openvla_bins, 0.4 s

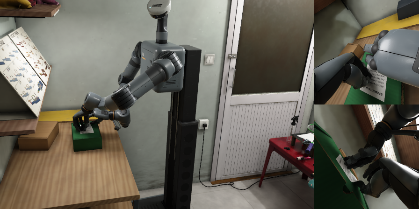R -417 99 1752, -80 43 41, -60 -59 -55, 20, tips 17 26 124, 25 63 124, 6 63 124, -13 40 67. L -431 139 1691, 3 95 32, 89 12 -44, 0, tips 15 -39 123, 24 -48 123, 6 -49 123, -13 -51 121. Base. Camera 807, 4 -94 -34

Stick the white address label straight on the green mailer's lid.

129 127 128 128 128 128 54 128 128 128 128 128 128 128 128 128 128 128 128 128 132 130 128 128 128 0 129 120 125 128 133 126 128 129 128 128 128 128 128 128 128
